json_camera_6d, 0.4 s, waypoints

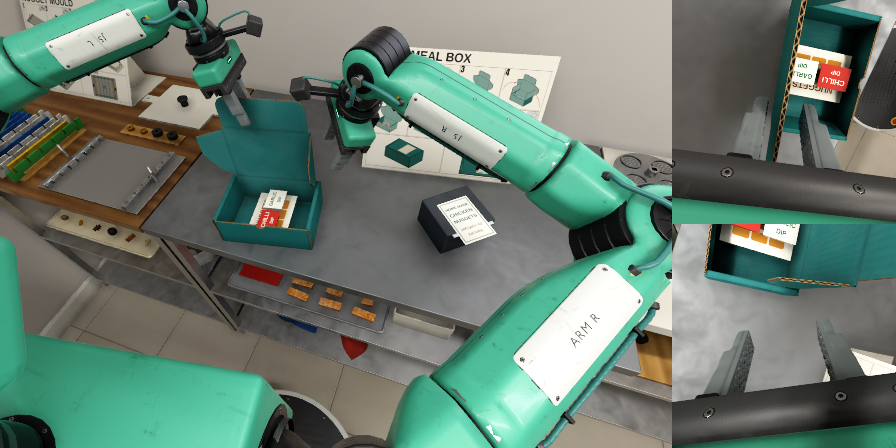R -4 -141 629, -28 34 90, -23 -93 28, 56. L -180 -221 672, 28 61 74, -14 79 -59, 28. Base. Camera 1521, -3 -59 -80
{"right": {"position": [-0.004, -0.141, 0.629], "rotation": [-0.931, 0.131, -0.339, -0.234, -0.930, 0.283], "gripper": 0.056}, "left": {"position": [-0.180, -0.221, 0.672], "rotation": [0.950, -0.064, -0.306, -0.138, 0.793, -0.594], "gripper": 0.028}, "base": [0.000, 0.000, 0.000]}

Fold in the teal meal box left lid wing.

{"right": {"position": [-0.023, -0.218, 0.632], "rotation": [-0.981, -0.190, -0.035, 0.138, -0.814, 0.564], "gripper": 0.056}, "left": {"position": [-0.292, -0.242, 0.701], "rotation": [0.862, 0.066, -0.503, -0.340, 0.812, -0.475], "gripper": 0.028}, "base": [0.000, 0.000, 0.000]}
